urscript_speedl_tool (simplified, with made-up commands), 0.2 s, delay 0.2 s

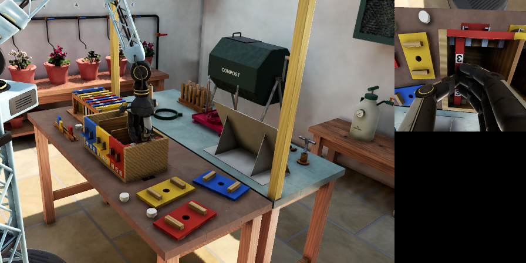R -185 663 1451, 3 100 -4, -62 5 78, 0, tips 0 -12 176, 30 7 178, 0 7 178, -30 7 178. Base. Camera 832, 3 40 92, 100 -7 0

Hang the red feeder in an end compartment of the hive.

speedl(in_tool([0.000, 0.000, 0.000, 0.00, 0.00, 0.00]), a=5)
rq_move(243)
set_thumb([0.000, -0.119, 0.049])
set_index([0.000, 0.081, 0.025])
set_middle([0.000, 0.081, 0.025])
set_ring([0.000, 0.081, 0.025])
set_base([0.000, 0.000, 0.00])
